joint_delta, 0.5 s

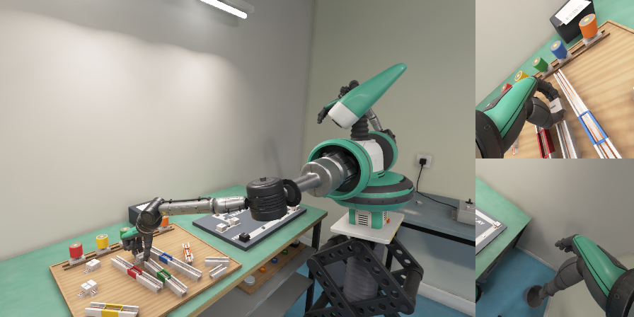R joints 131 88 -63 111 -81 112 -156, 328 -400 1266, 0 0 -100, 100 0 0, 96, tips 15 -12 123, 21 106 124, 4 106 125, -13 107 122, -28 104 102. L joints 55 81 -60 61 107 -42 -28, 499 642 847, -1 1 -100, -100 -5 1, 23, tips 14 -27 124, 24 -65 125, 7 -66 125, -10 -40 59, -21 -40 54. Torso joints 239. Base. Camera -229 1015 1351, 64 -74 -21, -75 -66 3

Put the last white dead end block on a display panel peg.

L514510508514482480519485t502480494i498510497m499510496r499498497l500499497 B500500500
